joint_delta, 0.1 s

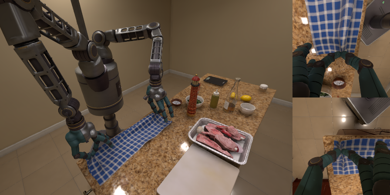R joints 98 30 16 132 -98 9 -35, 76 -623 958, 0 0 -100, 70 71 0, 0, tips 0 -16 232, 37 140 226, 0 12 235, -37 124 232. L joints -4 83 46 99 -86 66 54, 496 -263 986, 1 1 -100, -71 70 0, 0, tips 0 13 232, 37 -124 232, 0 -10 236, -37 -124 232. Torso joints 325. Camera 466 -1155 1679, -4 84 -53, 100 1 -6

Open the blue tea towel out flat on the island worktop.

R520524524501386523607500t500518491i500502498m500470485 L500499501500501501499500t500481491i500499499m500530485r500499500
